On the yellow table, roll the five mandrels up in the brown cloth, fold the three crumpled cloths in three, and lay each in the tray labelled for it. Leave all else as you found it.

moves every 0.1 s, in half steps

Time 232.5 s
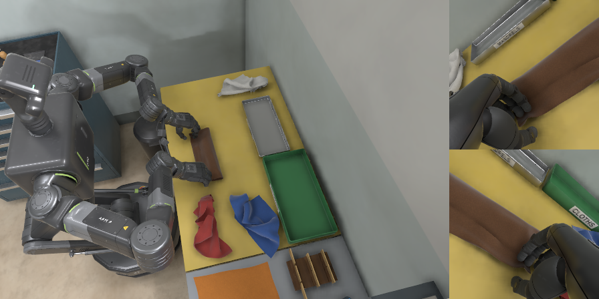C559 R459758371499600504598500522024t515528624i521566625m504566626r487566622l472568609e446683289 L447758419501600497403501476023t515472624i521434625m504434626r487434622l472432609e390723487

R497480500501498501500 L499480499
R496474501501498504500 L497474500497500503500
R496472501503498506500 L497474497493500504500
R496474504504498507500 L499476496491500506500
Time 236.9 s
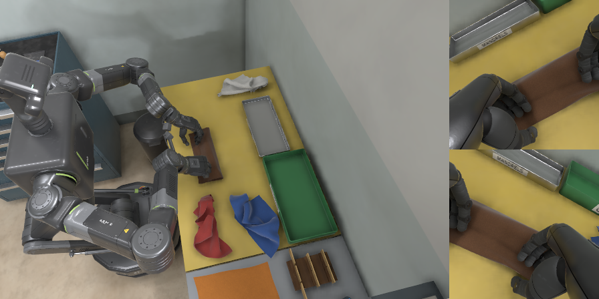C559 R458757381484596521597511523023t515527624i521566625m504566625r487566622l472568609e445686289 L451757411496597474403490477023t515472624i521434625m504434625r487434622l472432609e391725485

R490500499 L490500499m500499500
R486502497 L487500496
R486500497 L487498496
R486500497 L487498496
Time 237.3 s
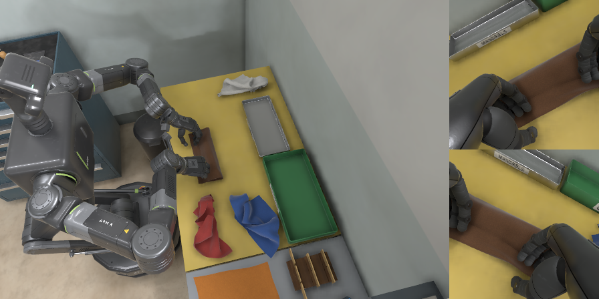C559 R456757381484596521597511523024t515527624i521566625m505566625r487566622l472568609e445686288 L449757410496597474403490477023t515472624i521434625m504433625r487434622l472432609e390726485

R487500498m499499500 L487498496m500501500
R487502498 L486500497
R486502497 L486500497
R486502497 L486502497
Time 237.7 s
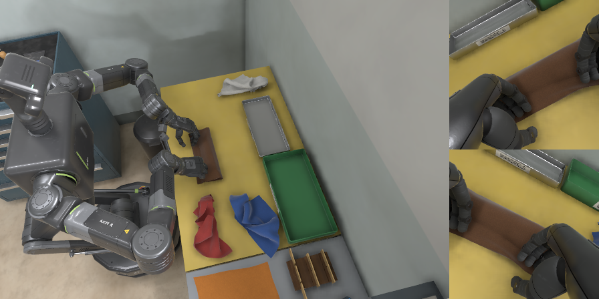C559 R454758380485596521597510524023t515527624i521566625m504566625r487566622l472568609e445687288 L447757409496597474403490477023t515472624i521434625m504434625r487434622l472432609e389726485

R486500497 L487502496
R486500497 L487502496
R484500496 L487500496
R487502496 L487500496
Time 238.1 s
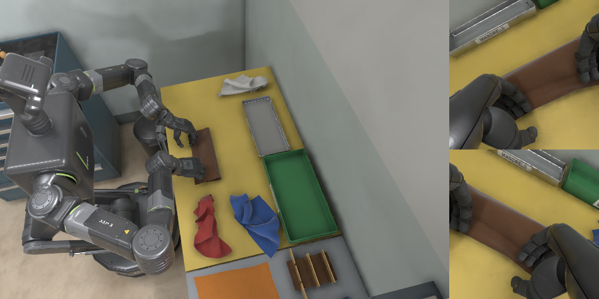C559 R451758380485596521597510524023t515527624i521566625m504566625r487566622l472568609e445687288 L445758409496597474403490477023t515472624i521434625m504434625r487434622l472432609e389727485

R486500497 L486500497
R486500497 L486500497
R484500496 L486500497
R486500497 L487500496
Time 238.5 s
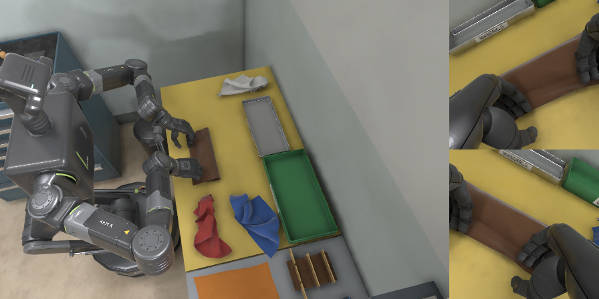C559 R449758379485596521597510523023t515527624i521566625m504565625r487566622l472568609e445687288 L442758408496597474403490477023t515472624i521434625m504434625r487434622l472432609e388727485

R486500497 L487500496
R486500497 L486500497r501499500
R484500496 L486500497
R484500496 L486500497
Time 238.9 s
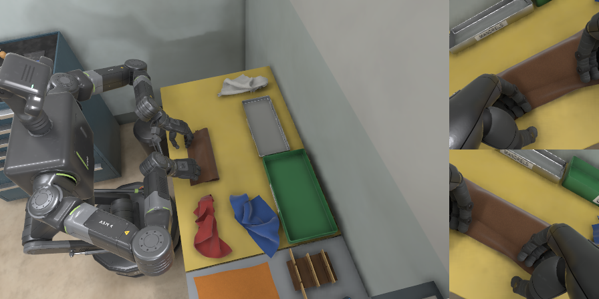C559 R447758379485596521597510523023t515527624i521566625m504565625r487566622l472568609e445688287 L440758408496597475403490477023t515472624i521434625m504434625r488433621l472432609e388728485

R486500497 L487500496
R486500497 L487500496
R486500497 L487500496r499500500
Rr500499500 L489500497
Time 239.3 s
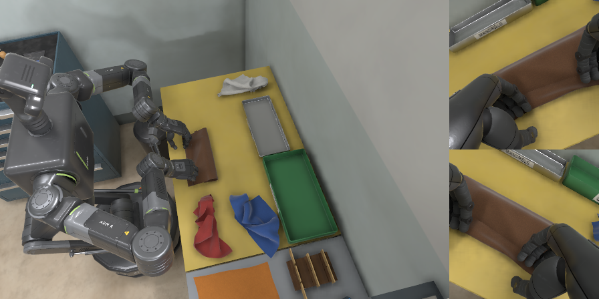C559 R445758378485596521597510524023t515527624i521566625m504565625r487567622l472568609e445688287 L438758407496597475403490477023t515472624i521434625m504434625r488433621l472432609e388728485

hold
R497500500
hold
Lr500500501
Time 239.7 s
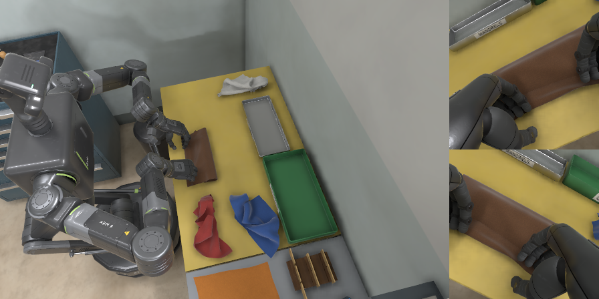C559 R444758378485596521597510523023t515527624i521566625m504565625r488566621l472568609e445688287 L437758407496597475403490477023t515472624i521434625m504434625r488434621l472432609e387729485

R497496500t500494500i500506500m501507500r500507500l500506500 L500496500499498499500t500505500i500495500m500494500r499494501l500494500
R500490500t500489501i500511501m501515500r500513500l500512500 L500490500497498497500t500511500i500489500m500489500r499487501l500489500
R501484501501502499500t500484500i500516500m501519499r501520500l501514500 L501482501t500516500i500484500m500485500r500480500l501487500
R504478501503502497500t500484500i500515500m500516500r500517500l500515499 L504476501497500497500t500516500i500484500m500484500r500479499l501487500
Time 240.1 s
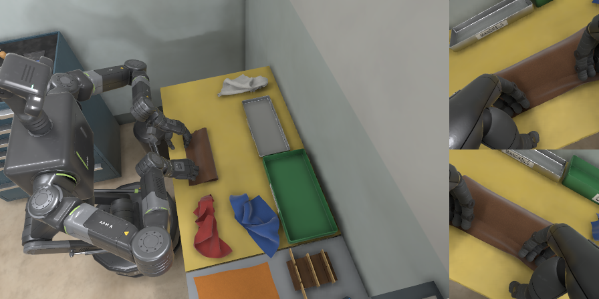C559 R445756378485596521597510523045t515518625i521576626m505579625r488578622l472579610e445687287 L438756407497596474403491476042t515482624i521424625m504424625r487422622l472422609e387728486

R510474501504500496500m500508500r500510500 L511472503499500496500i500489500r501490499
R520470503503500494500i500505500 L518470504500500494500t500506500r500498500
R530470507r499500500 L528470506500500494500
R535472510501500496500r500499500 L537474509500500494500l500499500
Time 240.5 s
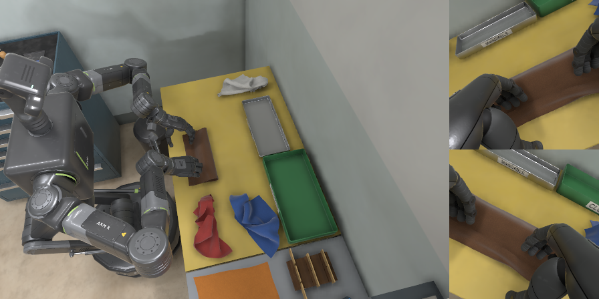C559 R448752379487596523597507523064t515507624i521586625m504586625r488588622l472588609e444685286 L441751408500596473403493476064t515493624i521414625m504414625r487412622l473414609e389726486

R538478510501500496500 L540478512
R541484510500500494500 L540484512501500496500l500498500
R542490509500500494500 L541490510503500494500l500498500
R544494510501500493500 L544494510501500493500
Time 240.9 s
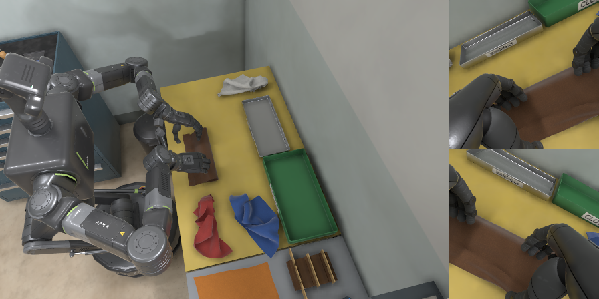C559 R456749381490597523597504523065t515507624i521586625m504586625r488587622l472588609e444683287 L449748410502596474403496476064t515493624i521414625m504414625r487413622l473411609e391724485

R547498510503500494500 L547496513501500493500e507492499
R548500512503500494500 L548498512501500493500e507492499
R544500510501500493500 L542500512501500493500e507494496
R531500509 L531502509e504500496
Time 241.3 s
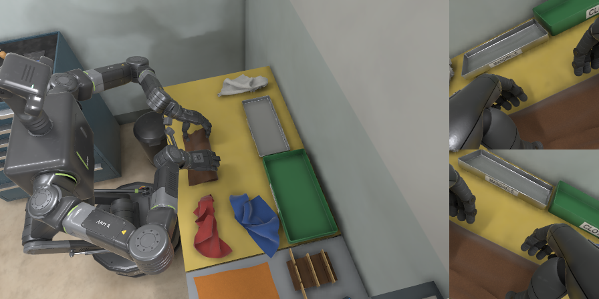C559 R466749383494597525597500523065t515507624i521586625m504586625r488587622l472588609e445684288 L459748412506597475403500476064t515493624i521414625m504413625r487413622l473411609e392723485

R520506506501500496500 L520506506e501502499
R508514503 L508514503
R503522500 L503522500
R499522499e503508509 L500524500
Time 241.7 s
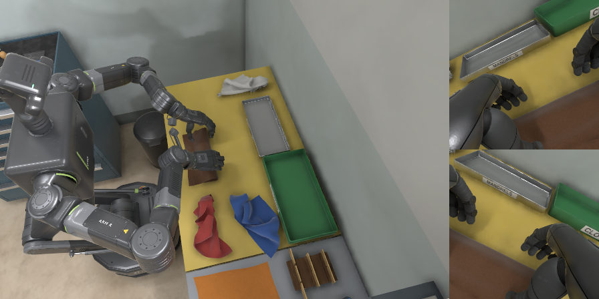C559 R469751384495597525597499523065t515507624i521586625m504586625r488587622l472588609e445686289 L462751413507596475403501477064t515493624i521414625m504413625r487413622l473411609e392724485

R499518499 L499518501
L497508500
R497502500
hold
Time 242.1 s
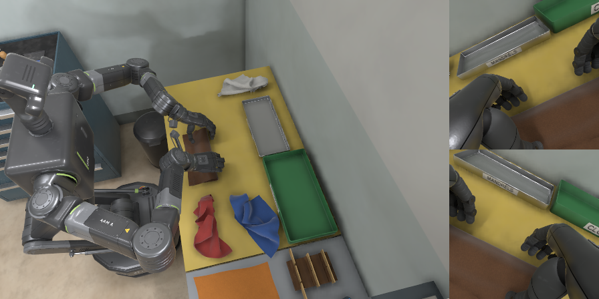C559 R468754384495597525597499523065t515507624i521586625m504586625r488587622l472588609e446686289 L462754413507596475403501476064t515493624i521414625m504413625r487413622l473411609e391725485

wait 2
R500502500 L500502500501500499500
R500506500 L500506500
R500510500 L499510499
R499508501 L499512499
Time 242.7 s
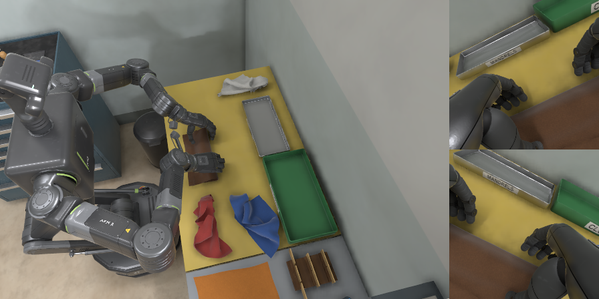C559 R469755384495597525597499523065t515507624i521586625m504586625r488587622l472588609e446687289 L462755413508597475403502476064t515493624i521414625m504413625r487413622l473411609e391726484

R497510500 L499512499
R497510500 L497510500
R499510499 L497508500
R500508500 L499508499
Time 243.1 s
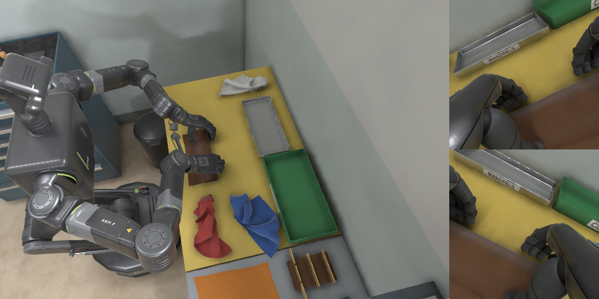C559 R469757384495597525597499523065t515507624i521586625m504586625r488587622l472588609e446689290 L462757413508597475403502476064t515493624i521414625m504413625r487413622l473411609e390727484

L499506499
R497502500
R499498499 L497498500
hold
hold
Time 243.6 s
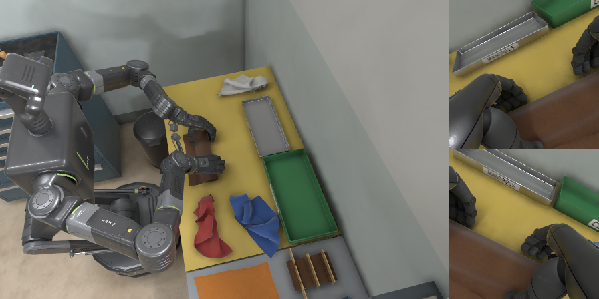C559 R469758384495597525597498523065t515507624i521586625m504586625r488587622l472588609e446689290 L462758413508597475403502476064t515493624i521414625m504413625r487413622l473411609e390728484

hold
Lr501500500
hold
Rt500503500i500498500m500498500r500498500l500496500 Lt500498500i500502500m500502500r500502500
R497498500t500509500i500492500m500492500r500492500l500490500 Lt500492500i500508500m500508500r500508500l500506500
R497498500500500497500t500513500i500488500m500488500r500488500l500486500 L499498499500500497500t500488500i500512500m500512500r500512500l500510500
Rt500512500i500488500m500488500r500488500l500487500 Lt500489500i500512500m500512500r500512500l500510500
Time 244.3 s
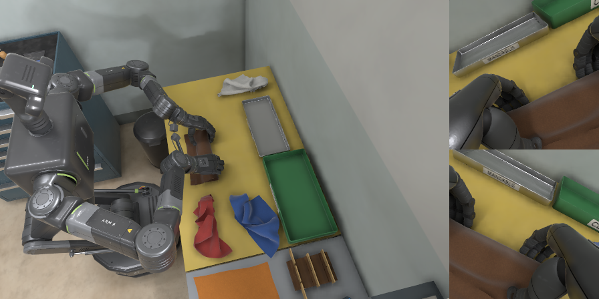C559 R469758384496597525597498523050t515513624i521578626m504578625r488578622l472576609e446689290 L462758413509597475403503476050t515487625i521422625m504421625r488422622l473419610e390728484

Rt500511500i500488500m500488500r500488500l501487500 L497500500t500490500i500512500m500512500r500512500l500509499
R497500500501500499500t500499500i500487500m500488500r500488500l501488500 L497500500501500499500t500502500i500512500m501512500r500512500l500510500
Ri500489500m500487500r500487500l500495500 Lt500500499i500504500m501501500r500506500l500506500
R497502500500500497500t500506500i500497499m500498499r500497499l500502500 L496502499501500499500t500492499i500503499m500502499r500501500l500504500
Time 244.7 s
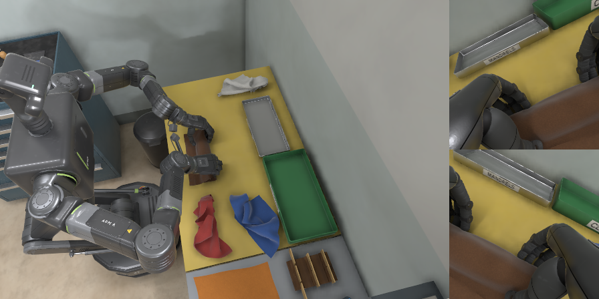C559 R469758384497597526597497523047t516506624i521569626m504569627r487568623l472565609e446690289 L462758413510597476403504476048t515491624i521428626m504427626r488433622l473429609e390728484

R497502500500500497500t500515499i500497498m500500498r500496499l500504500 L496502499500500497500t501484498i500503498m500502498r500499500
Rt500521499i500496498m500500498r500496499l500502500 Lt501483498i500506498
R497502500500500497500r500497499 L499502501500500497500t501484499
Rt500518498r501496499 L500502500t501487499i499506499
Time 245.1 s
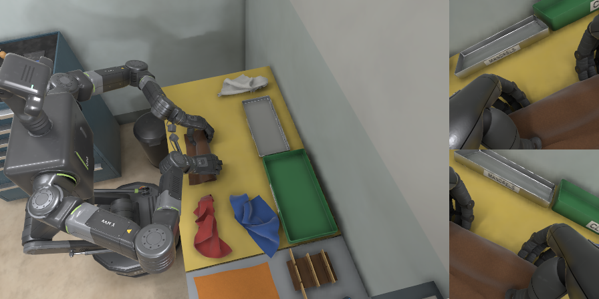C559 R468758384498597526597495524046t516509625i521570625m504571625r487570623l472568609e446690289 L461758413511596476403506477046t515487624i521427625m504425626r488432622l473430609e389728484

Rt500518498m500497499r501495498 Lt500490500i499504500m500504499
Rr501496499
Li500504499m500504499r500501500l500501500
Lm500505499
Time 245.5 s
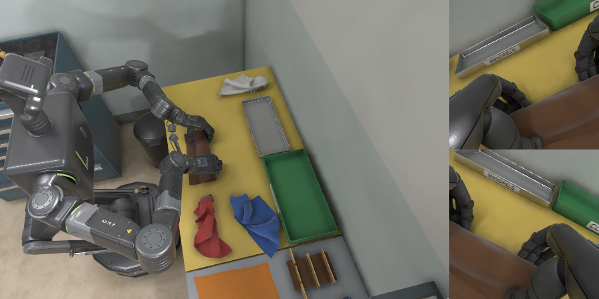C559 R468758384499597526597495524046t516510624i521570625m504571625r487570622l472568609e446690289 L461758413512596476403506477045t515487625i521428625m504425626r488432622l473430609e389728484

hold
hold
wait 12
R499502499 L499502499
L499500499
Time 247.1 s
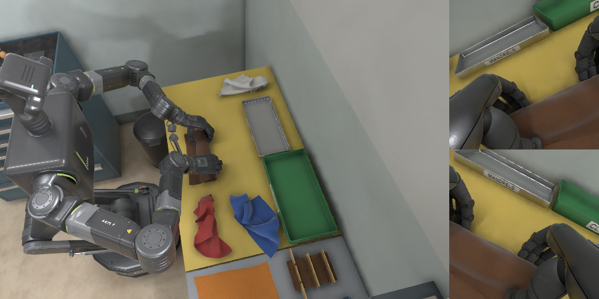C559 R468758384499597526597495524046t516510624i521570625m504571625r487570623l472568609e446690289 L461758413511596476403506477046t515487625i521427625m504424626r488433622l472431609e389728484

R499498499 L499498499
R500496500 L499496499
R500494500 L499492499
R499494499t500516498i500495499m500496499l500499500 L497490500i500504500
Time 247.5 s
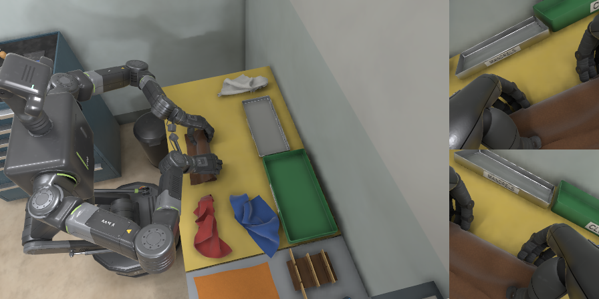C559 R468757384498597526597495524041t516513624i521567625m504571625r488570623l472568609e446689289 L461757413511596476403506477044t515486625i521429625m504425626r488433622l472431609e390728484

R499492499501502499500i500496499 L499490499t501490499
R499492499i500496499m500495499l500498500 L499490499t501489499i500504500m500506499r500501500l500501500
R500492500t499512499m500495499l500498500 L499490499t501489499i500505500m500507499r500502500l500502500
R500490500t499510499i500498500l500497500 L499490501t500490498i500505499m500507499r500503500l500503500
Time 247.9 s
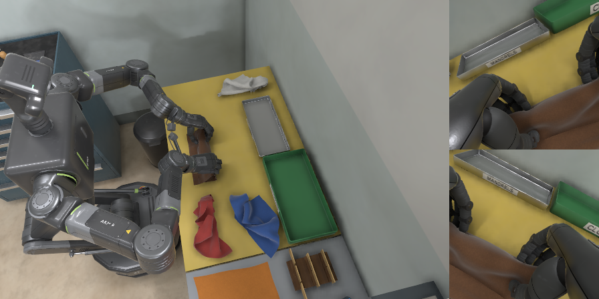C559 R468756384499596526597495523030t516521623i521563624m504569625r488569622l472566609e446689289 L461756413511596476403506476033t516478624i521433625m504427625r488433622l472431609e390727484

R500490500500500500500t500508499i500497500m500496499 L499488501t500491498i500505499m500507499r500504500l500504500
R497488500t500506499i500497500m500496500r500498499l500497500 L497488500t500493498i500505499m500506499r500505500l500505500
R497490500t500504499i500496500m500496500l500497500 L499490499
R497490500t500504500l500497500 L499492499t500497500i500503500m500503500r500503500l500503500
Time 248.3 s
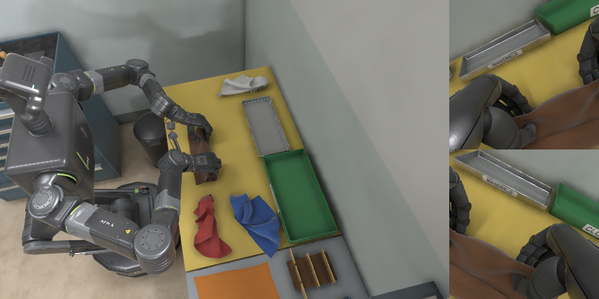C559 R468754384499596526597495523016t516531622i521560624m504564624r488566621l472563609e446688289 L461754413511596476403506476016t516468622i521439624m504435624r488438622l472436609e390727485

R499492499t500504500i500496500m500497500l501496500 L499492499t500497500i500503500m500503500r500502500l500502500
Rm500497500 Lr500502500l500502500
Rt500504500i500496500m500496500l500496500 L499494499t500497500i500503500m500503500r500503500l500503500
Rt500504499i500496499l500497500 Lt500497500i500503500m500503500r500503500l500503500
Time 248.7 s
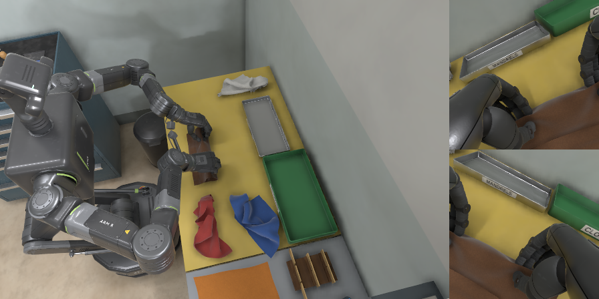C559 R468753384499596526597495523008t516535622i521556624m504560624r488565621l473559609e445687288 L461753413511596476403506476010t516465622i521442624m504439624r488441622l472439609e391726484

R499498501m500496500l500496500 Lt500497500i500503500r500503500l500503500
Rt500503499i499497499 Lt500497500i500503500m500503500r500503500l500503500
Lt500497500i500503500m500503500r500503500l500503500
Ri500497500m500498500l500498500 Lt500497499i500503499r500503500l501503500
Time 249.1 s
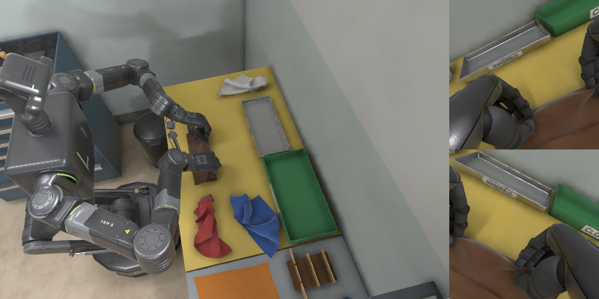C559 R469753384499596526597495523002t516538622i520553623m504556624r488565621l473555609e446687289 L462753413511596476403506476002t516461622i521446624m504443624r488445622l472443609e391726484

Rt500503500 Lm500503500r500503500l501503500
Rt500502500 Lt500499500i500502500r500503500
Rt500501500i500498500m500499500r500501500l500498500 Lt499501501i500501501l500502500
Rt500499500i500499500 Lt499503501i500500501
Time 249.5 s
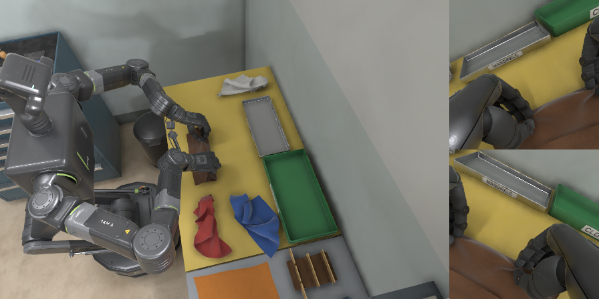C559 R469753384499596526597495523001t516538622i521552624m504555625r488565621l472553609e446687289 L462753413511596476403506476001t516462622i521447624m504445624r488448622l473446609e391726484

Rt500498501l500498500 Lr500502500l500502500
Rr500501501 Lt500502501
Rt499498501
Rt499498501i500501501m500501501r500501500l500501500 Lt500502501m500499501r499500500
Rt499492501i500510502m500509501r500505500l498509502 L497500500t500508501i500491502m500492502r499492501l498491501
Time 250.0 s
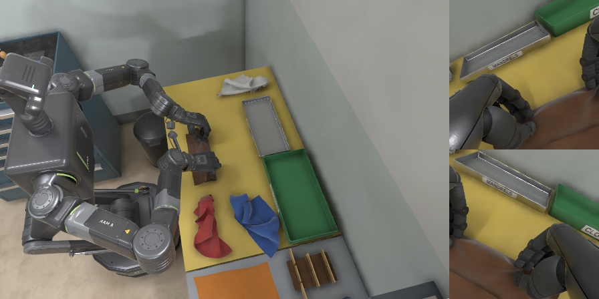C559 R468753384499596526597495523003t515535624i521552625m504554625r488567622l472551609e446687289 L462753413511596476403506476003t515464624i521447625m504445625r488450622l473448609e391726484

R499500499t500484501i500517501m500520501r500511500l498522502 L497502500t500517501i500480501m500483501r499480501l498481502
R499502499t500480500i500526500m500523500r500512500l499525501 Lt500520500i500477500m500480500r499469501l500473500
Rr500509500l502522498 L500502500t500515500i500481499r501477499l501481500
R497502500m500509500 Lm500489500r501489498
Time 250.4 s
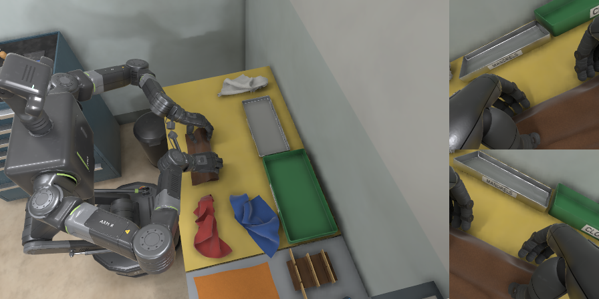C559 R469754384499596526597495523045t515516624i521576626m504577625r488579622l471577611e445688288 L461753413512596476403506476043t515483624i521424625m504426625r486422623l472423610e391727484

Rl502506499 L499502499r501497498l501494499
R497502500 L497502500
Rl500501500 L497502500
R500502500 L497502500
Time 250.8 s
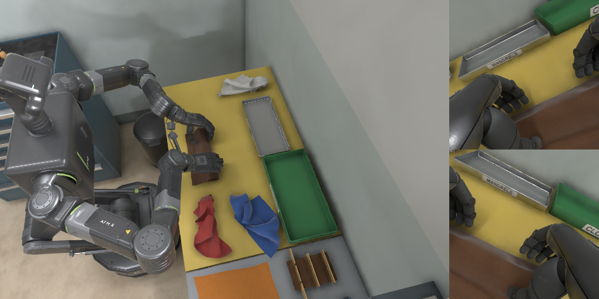C559 R468754384499596526597495523052t515513624i521580625m504580626r488580622l473583610e446688289 L462754413511596476403506476052t515486624i521419625m504420626r487419621l472418609e390727484

R499502501
R497502500 L499502499
R497500500
R499500499
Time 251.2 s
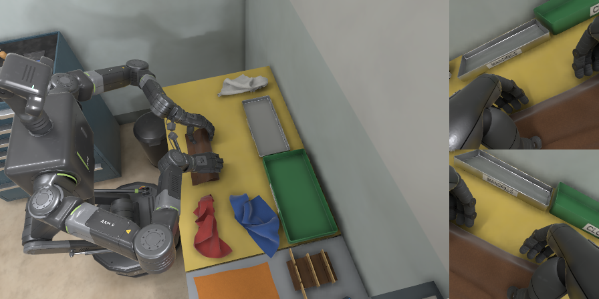C559 R468755384499596526597495523052t515513624i521580625m504580626r488580622l472583609e446688289 L462755413511596476403506476052t515486624i521419625m504420626r487419621l472417609e390727484

hold
hold
hold
R497488500499500501500t500497500i500504500m500504499r500504500l500503500 L497490500500500503500t500503500i500497500m500497500r500497500l500497500
R499480499497500503500t500492500i500509500m500509499r500509500l501505500 L499482501501500504500t500509500i500492500m500492500r500492500l501494500
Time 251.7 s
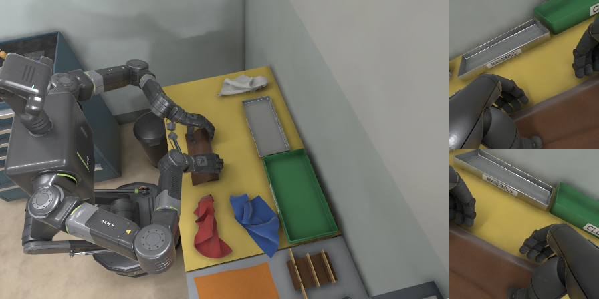C559 R468755384498597526597495523053t515513624i521581625m504581626r488581622l472583609e446688289 L461755413511596476403505476052t515487625i521419625m504419626r487419621l472417609e390727484

R500468500494500506500i500508500m500508500 L499470501503500509500t500508500r500492500
R500466497493500507500 L499466504504500510500
R500468494491500503500 L497470508506500509500l500498499
R500478489490500501500l500501500 L496478513510500504500
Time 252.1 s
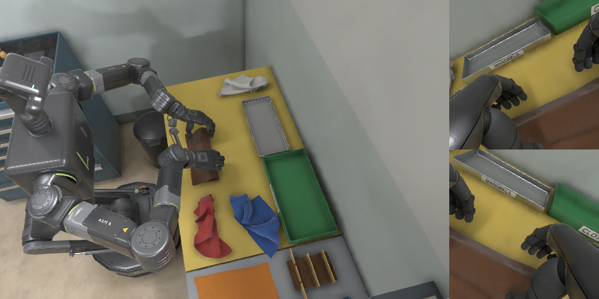C559 R469749383495597522597499523068t515505624i521588625m504589626r488589622l473588609e446683289 L461749414506597478403500476067t515494625i521412625m504412626r487411621l473411609e394723484

R502484484487500498500 L494484517511500503500
R504486479486500497500l500502500 L493486524514500503500l499497499
R506488469483498494500l500502499 L490490532517498506500
R506492463480500494500 L488490537520500506500
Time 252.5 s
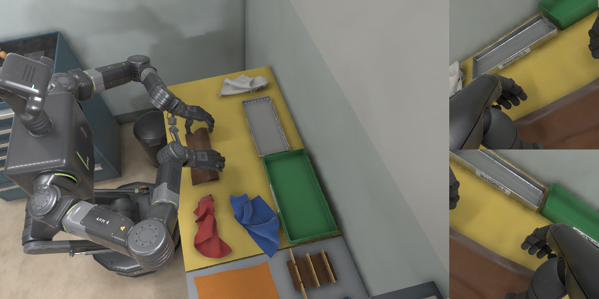C559 R469747380497599515597500523069t515505624i521589625m504589626r488589622l473590609e445680289 L460747417504599485403500476068t515495624i521412625m504412626r487411621l473413610e394720485

R506494466482500496500 L490492532518500504500e500476511
R506496475486500497500l499503499 L491494525514500503500
R503496486 L496496516
hold
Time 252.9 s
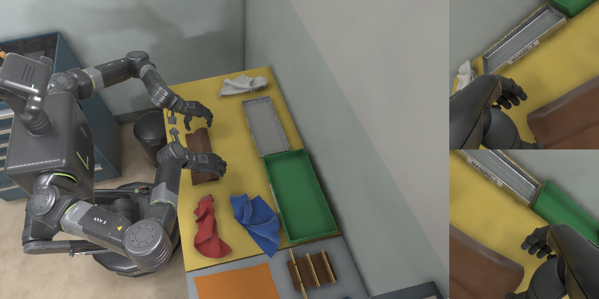C559 R471746374499600504597500524069t515505624i521589625m504589626r488589622l473588610e444678288 L459746424501600496403500476068t515495624i521412625m504412626r487411621l473412609e394717486

L499498501
R499498499
hold
R500500500t500507500i500495500m500495500r500495500l499497500 L500502500t500495500i500505500m500505500r500505500l499502500
R501506501497502500500l499497500 L503506500503502500500l499502500
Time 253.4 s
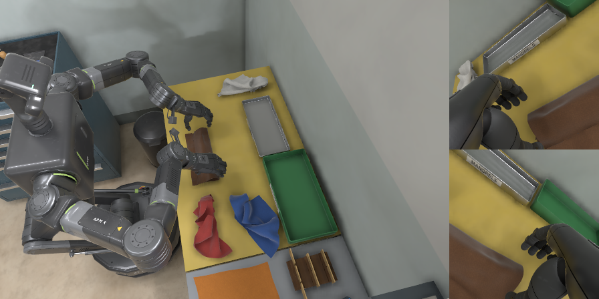C559 R471746373499600504597500524067t515506624i521588625m504588626r488589622l473587610e444678288 L459746424501600496403500476066t515494625i521412625m504413626r487412621l473413610e394717486

R501516501i500495500m500495500r500495500l500498499 L507514501i500505500m500505500r500505500l499501499
R501522501497502500500t500502500i500499500m500499500r500496500l500500499e506504511 L510520501504502501500t500501500i500501500m500501500r500504500l500499499
R503526500497500500500t500506500i500497500m500498500 L507526501t500496500i500503500m500501500l500499498
R501526501t500501500i500499500m500499500l499501499 L501526499t500499500i500502500m500502500l499494498
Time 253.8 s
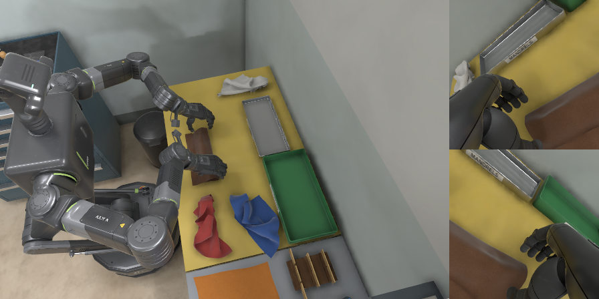C559 R472750373499600502597501523056t515512624i521583625m504584626r488582622l473584610e445679291 L460750425500600499403500477059t515491625i521417625m504417626r487418621l473417611e394718485

R500528500t500505500i500497500m500498500l500500499 L499528499t500497500m500501500l499499498
R497528500t500498500i500499500 L499528501t500493500i500504500m500503500
R499524499 L499526501t500499500i499500500m500501500
R497522500 L499522501i500499500
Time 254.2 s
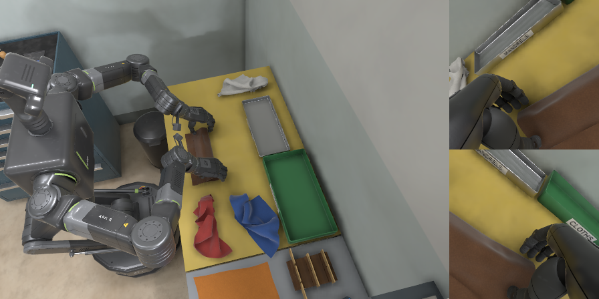C559 R472757373499600501597501523053t515513624i521581625m504582626r488582622l473584609e446682292 L461757425500600499403500477051t515486625i521420625m504419626r487418621l472416609e393721485

R499514499 L499512499i500498500
L499506499
hold
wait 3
R499500501
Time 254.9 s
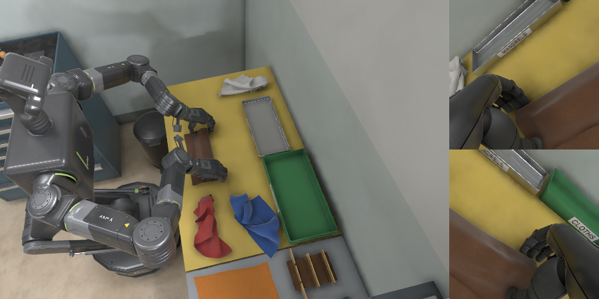C559 R472758373499600501597501523054t515513624i521581625m504582626r488582622l473584609e446683292 L461758425500600499403500477054t515488625i521419625m504419626r487418621l472416609e393722485

L497500500
R499502501 L497502500
R499502499 L497504500
R499504499 L499504499
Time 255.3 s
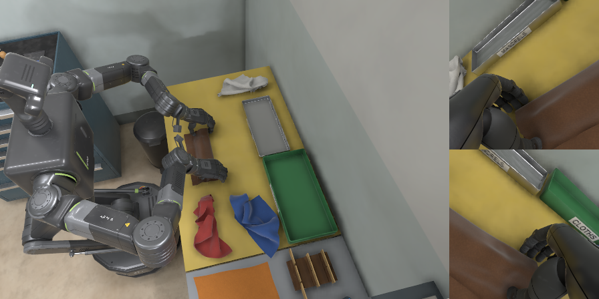C559 R472759373499600501597501523054t515513624i521581625m504582626r488582622l473584609e446683292 L461759425500600499403500477054t515488625i521419625m504419626r487418621l472416609e392722485

R499504499
R497504500 L499504499m500499500
R497504500
hold
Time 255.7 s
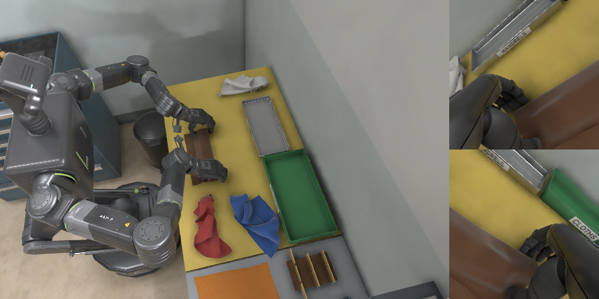C559 R472759373499600501597500523054t515513624i521581625m504582625r488582622l473584609e446684292 L461759425500600499403500477054t515488624i521419625m504419626r487418621l472416609e392722485

Rt500499501
hold
Lm501499500
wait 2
Rt500504500i500495500m500495500r500495500l500493500 L497502500t500495500i500505500m500505500r500505500l500506500
hold
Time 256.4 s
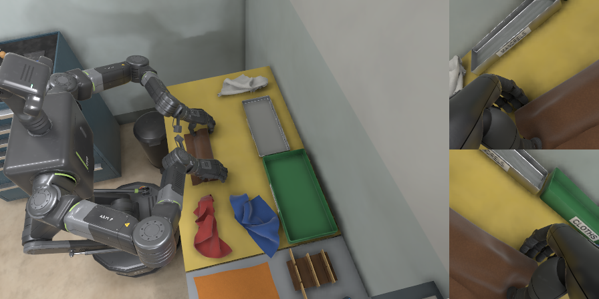C559 R472759373499600501597501523054t515513625i521581625m504581625r488582622l473584609e447684292 L461759425500600499403500477054t515488624i521419625m504419625r487418621l472416609e392722485

R499502499i500495500m500495500r500495500l500494500 Li500505500r500505500l500506500
R499502499t500504500i500495500m500495500r500495500l500494500 Lt500495500i500505500m500505500r500505500l500506500
Rt500504500i500495500m500495500r500495500l500494500 Li500505500m500505500r500505500l500506500
Rt500505500i500495500m500495500r500495500l500494500 Lt500495500i500505500m500505500r500505500l500506500
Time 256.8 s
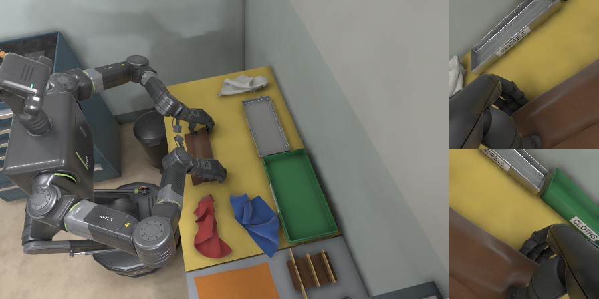C559 R472759373499600501597501523044t515514625i521573625m504574625r488574622l473573609e446684292 L460759424500600499403499477043t515485624i521426625m504426625r487426621l472426609e392722485

Rt500505500i500495500m500495500r500495500l500495500 Lt500495500i500505500m500505500r500505500l500506500
Rt500506500i500495500m500495500r500495500l500495500 Lt500495500i500505500m500505500r500505500l500505500
Rt500506500i500495500m500495500r500495500l500495500 Lt500494500i500505500m500505500r500505500l500505500
Rt500507500i500495500m500495500r500495500l500495500 Lt500494500i500505500m500505500r500505500l500505500
